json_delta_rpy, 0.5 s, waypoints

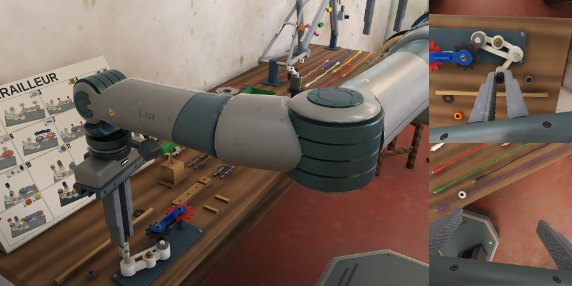R 326 -500 1009, 0 0 -100, -56 -83 0, 128. L 456 694 846, 0 0 -100, -17 99 0, 15. Base. Camera 3 1075 1323, 49 -74 -46, -83 -56 0

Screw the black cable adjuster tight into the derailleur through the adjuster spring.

{"right": {"position": {"x": -0.1, "y": -0.3, "z": -0.2}}, "left": {"position": {"x": 0.2, "y": -0.5, "z": 0.2}, "rotation": {"roll": 0.0, "pitch": 0.1, "yaw": 21.9}, "grip": 0.23}, "base": {"forward": 0.0, "left": 0.1, "turn_left": 0.0}}
